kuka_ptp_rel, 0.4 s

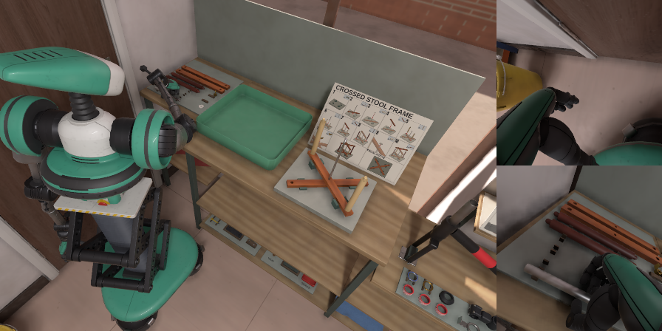R joints 60 3 -43 65 6 -79 71, 677 -30 855, 10 19 -98, 87 -49 0, 14, tips 17 26 106, 17 67 107, 6 44 74, -10 40 66, -22 39 60. L joints -8 10 5 23 12 -20 97, -5 334 321, 5 -47 -88, 40 -80 45, 96, tips 15 12 123, 21 -106 124, 4 -106 125, -13 -107 122, -28 -104 102. Torso joints 232. Base. Camera -616 -529 1829, 66 2 -75, 10 -99 6

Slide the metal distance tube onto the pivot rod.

R: PTP_REL {A1 -0.01, A2 -0.03, A3 -0.02, A4 -0.20, A5 -0.02, A6 0.19, A7 0.01}
R: GRIP(7.7)
R: SET_thumb({thumb_x 0.0, thumb_y 5.2, thumb_z -0.1})
R: SET_index({index_x 0.1, index_y -5.1, index_z -0.1})
L: PTP_REL {A1 -0.02, A2 0.00, A3 0.00, A4 0.05, A5 -0.03, A6 -0.04, A7 0.03}
